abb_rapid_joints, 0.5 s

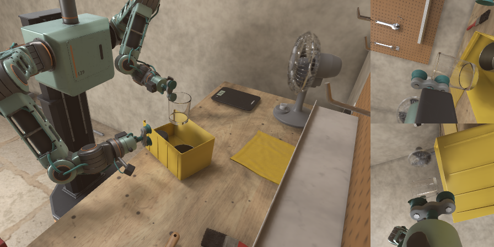R joints 111 37 11 89 -73 -20 -162, 601 -202 161, 32 95 0, 0 0 -100, 40. L joints 129 -16 47 114 78 68 -43, 584 -40 243, 95 -30 3, 3 0 -100, 0. Torso joints 698. Camera 1047 -749 681, -41 72 -56, 85 52 4
T_ROB_R: MoveAbsJ [110.5,37.3,10.6,88.9,-72.6,-19.9,-161.7], vmax, fine, tool0;
T_ROB_R: g_MoveTo 40.0;
T_ROB_L: MoveAbsJ [129.3,-16.0,46.6,114.1,77.6,67.8,-43.0], vmax, fine, tool0;
T_ROB_L: g_MoveTo 0.0;
Set_torso [697.5];

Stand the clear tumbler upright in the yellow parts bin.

T_ROB_R: MoveAbsJ [110.3,37.6,10.5,89.0,-72.9,-20.1,-161.9], vmax, fine, tool0;
T_ROB_L: MoveAbsJ [107.8,4.9,71.9,113.5,76.6,83.6,-82.1], vmax, fine, tool0;
Set_torso [699.5];
